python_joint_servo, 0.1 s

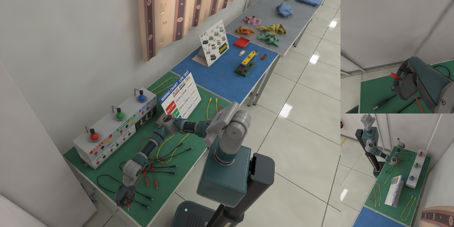R joints 60 17 -87 95 -119 56 -130, 418 175 62, -44 18 -88, 75 61 -25, 2, tips 19 34 106, 19 57 107, 7 45 62, -10 43 56, -22 42 51. Torso joints 749. Base. Camera 134 476 1249, 19 -62 -76, -94 -35 5
arm.servo_j([1.039, 0.288, -1.510, 1.653, -2.084, 0.972, -2.272])
arm.gripper.move(0.002)
arm.move_thumb(0.019, 0.034, 0.106)
arm.move_index(0.019, 0.057, 0.107)
arm.move_middle(0.007, 0.045, 0.062)
arm.move_ring(-0.010, 0.043, 0.056)
arm.move_little(-0.022, 0.042, 0.051)
torso.move(0.749)
base.move(0.000, 0.000, 0.000)

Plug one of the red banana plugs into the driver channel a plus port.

arm.servo_j([1.073, 0.291, -1.497, 1.625, -2.036, 1.055, -2.212])
arm.gripper.move(0.000)
arm.move_thumb(0.019, 0.038, 0.104)
arm.move_index(0.019, 0.053, 0.105)
arm.move_ring(-0.011, 0.043, 0.056)
